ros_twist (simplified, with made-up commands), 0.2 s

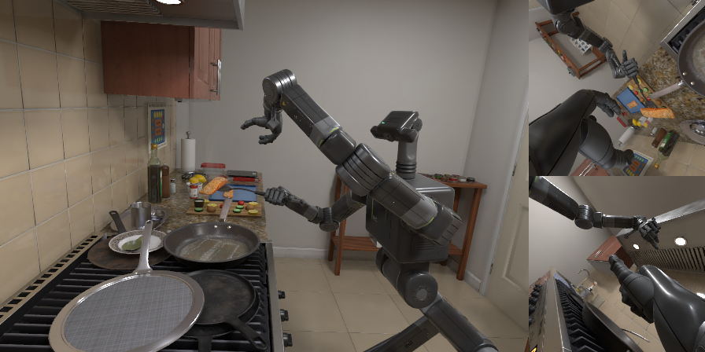R 451 -124 1026, 35 83 -44, 3 46 89, 0, tips 65 95 80, 23 47 56, 5 41 54, -12 39 51, -28 40 56. L 549 3 1325, 66 -63 -40, 74 46 49, 66, tips 15 -6 124, 24 -88 125, 6 -87 126, -10 -40 66, -22 -39 60. Base. Camera 598 1026 1417, -9 -97 -22, -100 8 6

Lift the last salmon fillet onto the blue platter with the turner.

right_twist: {linear: {x: 0.000, y: 0.008, z: 0.001}, angular: {x: -0.02, y: 0.00, z: 0.00}}
right_gripper: {position: 0.000}
right_thumb: {thumb_x: 0.000, thumb_y: 0.000, thumb_z: 0.000}
right_index: {index_x: 0.000, index_y: 0.000, index_z: 0.000}
right_middle: {middle_x: 0.000, middle_y: 0.000, middle_z: 0.000}
right_ring: {ring_x: 0.000, ring_y: 0.000, ring_z: 0.000}
right_little: {little_x: 0.000, little_y: 0.000, little_z: 0.000}
left_twist: {linear: {x: 0.000, y: 0.010, z: 0.000}, angular: {x: -0.02, y: 0.00, z: 0.00}}
left_gripper: {position: 0.067}
left_thumb: {thumb_x: 0.000, thumb_y: 0.000, thumb_z: 0.000}
left_index: {index_x: 0.000, index_y: 0.000, index_z: 0.000}
left_middle: {middle_x: 0.000, middle_y: 0.000, middle_z: 0.000}
left_ring: {ring_x: 0.000, ring_y: 0.000, ring_z: 0.000}
left_little: {little_x: 0.000, little_y: 0.000, little_z: 0.000}
cmd_vel: {linear: {x: -0.025, y: -0.056}, angular: {z: 0.02}}
